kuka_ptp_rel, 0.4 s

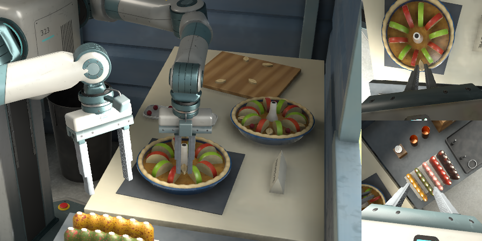R joints 117 65 -103 105 -85 95 -112, 577 -455 218, 15 -9 -99, -50 -87 0, 80. L joints 96 -9 -96 63 -81 87 8, 623 -173 90, -1 1 -100, 90 43 0, 17. Torso joints 633. Base. Camera 1140 -1304 958, -37 78 -51, 90 43 1

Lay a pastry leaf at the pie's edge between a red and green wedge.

R: PTP_REL {A1 -0.02, A2 0.05, A3 0.00, A4 -0.04, A5 -0.01, A6 -0.03, A7 -0.08}
L: PTP_REL {A1 -0.11, A2 -0.26, A3 -0.05, A4 -0.42, A5 -0.05, A6 -0.02, A7 -0.15}
L: GRIP(16.3)
